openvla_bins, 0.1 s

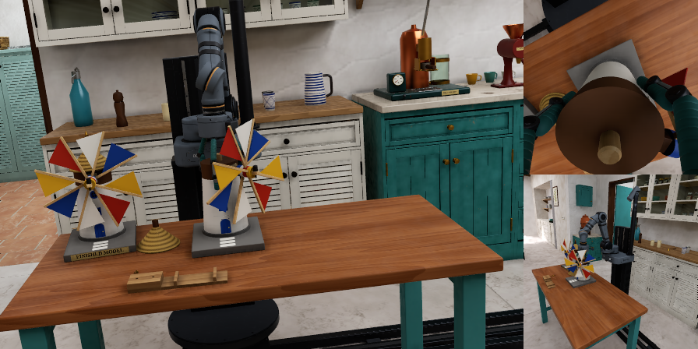R -117 21 1678, 8 97 24, 92 -17 36, 110. Base. Camera 583, -9 -97 -24

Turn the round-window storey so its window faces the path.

128 129 129 128 128 128 207 128 128 128
